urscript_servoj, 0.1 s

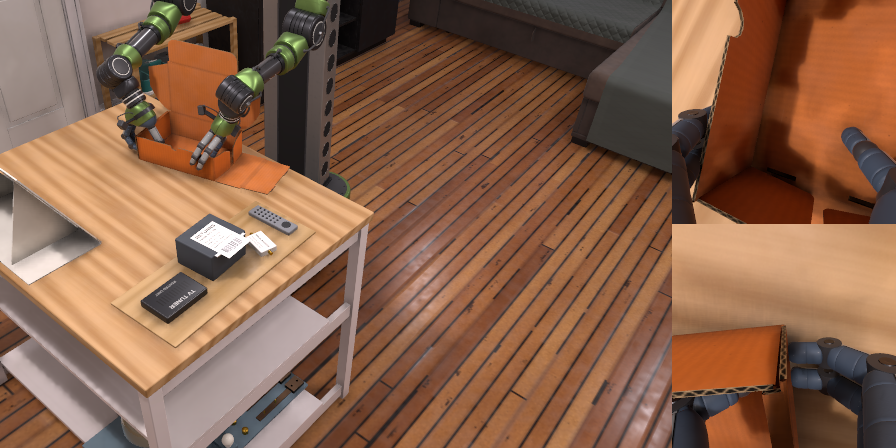R joints -3 33 46 41 -78 82, 659 -115 14, 6 1 -100, 2 -100 -1, 5, tips 0 -12 127, 12 10 129, -12 11 130. L joints -6 27 60 25 -103 5, 636 75 39, 36 -37 -86, -93 -16 -33, 99, tips 0 59 145, 12 -55 147, -12 -57 147. Torso joints 668. Base. Camera 1905 958 1051, -73 -28 -63, -40 91 6
servoj([-0.0594, 0.5838, 0.7997, 0.7212, -1.3583, 1.4352]) # right
rq_move(245) # right
set_thumb([0.000, -0.012, 0.127]) # right
set_index([0.012, 0.010, 0.129]) # right
set_middle([-0.012, 0.011, 0.130]) # right
servoj([-0.0963, 0.4684, 1.0406, 0.4377, -1.8007, 0.0823]) # left
rq_move(56) # left
set_thumb([0.000, 0.059, 0.145]) # left
set_index([0.012, -0.055, 0.147]) # left
set_middle([-0.012, -0.057, 0.147]) # left
set_torso([0.668])
set_base([0.000, 0.000, 0.0000])

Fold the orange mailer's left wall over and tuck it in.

servoj([-0.0607, 0.5867, 0.7996, 0.7196, -1.3612, 1.4399]) # right
rq_move(255) # right
set_thumb([0.000, -0.008, 0.125]) # right
set_index([0.012, 0.006, 0.128]) # right
set_middle([-0.012, 0.006, 0.128]) # right
servoj([-0.1008, 0.4515, 1.0450, 0.4212, -1.7531, 0.0708]) # left
rq_move(60) # left
set_thumb([0.000, 0.057, 0.146]) # left
set_index([0.012, -0.053, 0.147]) # left
set_middle([-0.012, -0.053, 0.147]) # left
set_base([0.000, 0.000, -0.0003])
